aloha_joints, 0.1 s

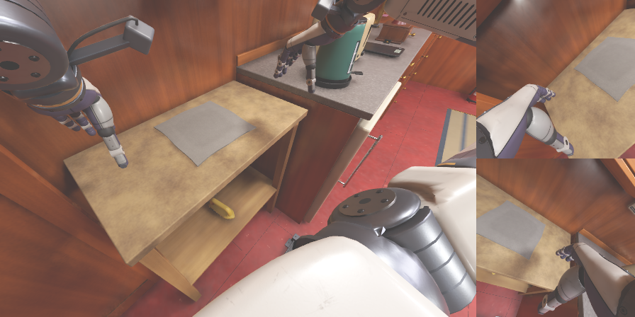R joints 35 116 -17 112 109 -64 14, 417 -465 731, 0 0 -100, 100 0 0, 96, tips 15 -12 123, 21 106 124, 4 106 125, -13 107 122, -28 104 102. L joints 112 18 -78 112 -101 102 -89, 450 -18 724, 0 0 -100, -100 0 0, 96, tips 15 12 123, 21 -106 124, 4 -106 125, -13 -107 122, -28 -104 102. Torso joints 551. Base. Camera 113 -48 945, 55 -41 -73, -60 -80 0
[1.948, 0.312, -1.353, 1.952, -1.762, 1.786, -1.549, 1.00, 0.015, 0.012, 0.123, 0.021, -0.106, 0.124, 0.004, -0.106, 0.125, -0.013, -0.107, 0.122, -0.028, -0.104, 0.102, 0.616, 2.019, -0.300, 1.959, 1.901, -1.119, 0.249, 1.00, 0.015, -0.012, 0.123, 0.021, 0.106, 0.124, 0.004, 0.106, 0.125, -0.013, 0.107, 0.122, -0.028, 0.104, 0.102, 0.551, 0.000, 0.000, 0.000]

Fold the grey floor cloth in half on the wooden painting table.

[1.948, 0.312, -1.354, 1.954, -1.763, 1.785, -1.548, 1.00, 0.015, 0.012, 0.123, 0.021, -0.106, 0.124, 0.004, -0.106, 0.125, -0.013, -0.107, 0.122, -0.028, -0.104, 0.102, 0.618, 2.020, -0.303, 1.961, 1.900, -1.118, 0.250, 1.00, 0.015, -0.012, 0.123, 0.021, 0.106, 0.124, 0.004, 0.106, 0.125, -0.013, 0.107, 0.122, -0.028, 0.104, 0.102, 0.551, 0.000, 0.000, 0.000]
